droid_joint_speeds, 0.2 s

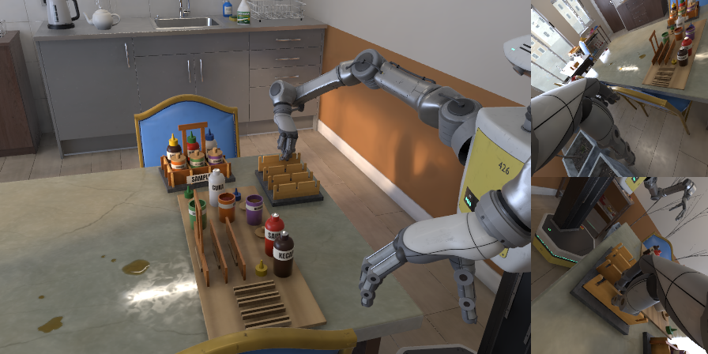R joints 72 89 -121 54 -9 88 25, 497 -626 69, 20 14 -97, -22 97 9, 0, tips 17 43 133, 25 58 135, 7 58 135, -11 47 60. L joints 21 86 26 130 103 -93 25, 453 398 351, 0 0 -100, -91 42 0, 104, tips 9 10 133, 25 -112 135, 7 -113 135, -11 -113 131. Torso joints 596. Base. Camera 694 829 763, -8 -88 -47, -100 8 1

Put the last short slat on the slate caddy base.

[0.01, 0.01, 0.01, 0.04, -0.01, -0.03, 0.01, 1.00, 0.000, 0.000, 0.000, 0.000, 0.000, 0.000, 0.000, 0.000, 0.000, 0.000, 0.000, 0.000, 0.00, 0.00, 0.00, 0.00, 0.00, 0.00, 0.00, 0.00, 0.000, 0.000, 0.000, 0.000, 0.000, 0.000, 0.000, 0.000, 0.000, 0.000, 0.000, 0.000, 0.000, 0.000, 0.000, 0.00]
